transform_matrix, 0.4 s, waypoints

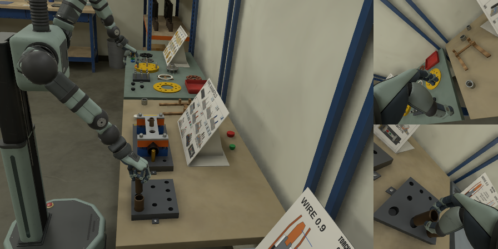R 430 -459 104, 1 0 -100, 96 -27 1, 20, tips 13 22 104, 20 56 105, 6 54 105, -9 34 51. L 408 428 253, 0 0 -100, -91 -41 0, 62, tips 13 -2 105, 20 -77 106, 6 -77 105, -8 -34 55. Base. Camera 398 -1370 808, 18 87 -46, 98 -16 8
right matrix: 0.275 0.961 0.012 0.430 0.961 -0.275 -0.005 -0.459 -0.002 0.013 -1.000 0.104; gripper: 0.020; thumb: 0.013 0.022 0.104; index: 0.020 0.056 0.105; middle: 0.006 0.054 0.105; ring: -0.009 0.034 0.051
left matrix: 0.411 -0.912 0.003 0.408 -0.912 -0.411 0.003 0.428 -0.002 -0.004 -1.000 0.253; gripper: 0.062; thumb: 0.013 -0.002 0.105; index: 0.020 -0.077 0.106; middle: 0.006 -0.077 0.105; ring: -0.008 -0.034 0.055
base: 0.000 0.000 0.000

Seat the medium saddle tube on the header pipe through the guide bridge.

right matrix: 0.317 0.948 0.015 0.433 0.948 -0.317 0.001 -0.446 0.005 0.014 -1.000 0.110; gripper: 0.006; thumb: 0.014 0.033 0.102; index: 0.019 0.049 0.103; middle: 0.005 0.048 0.102; ring: -0.009 0.035 0.048
left matrix: 0.398 -0.917 0.001 0.409 -0.917 -0.398 0.003 0.428 -0.003 -0.002 -1.000 0.253; thumb: 0.012 -0.001 0.105; index: 0.020 -0.076 0.106; middle: 0.005 -0.078 0.105
